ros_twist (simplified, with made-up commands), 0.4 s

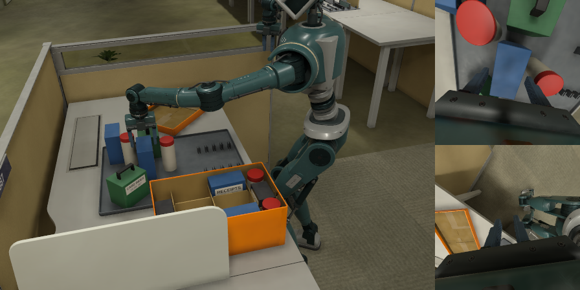R 274 -267 319, 1 0 -100, -100 0 -1, 26. L 567 443 146, 2 0 -100, -82 -57 -1, 78. Base. Camera -233 1536 949, 34 -77 -53, -92 -38 -4

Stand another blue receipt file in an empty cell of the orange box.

right_twist: {linear: {x: 0.000, y: 0.000, z: 0.000}, angular: {x: 0.00, y: 0.00, z: 0.00}}
right_gripper: {position: 0.026}
left_twist: {linear: {x: 0.000, y: 0.001, z: -0.020}, angular: {x: -0.02, y: -0.01, z: -0.02}}
left_gripper: {position: 0.078}
cmd_vel: {linear: {x: 0.000, y: 0.000}, angular: {z: 0.000}}
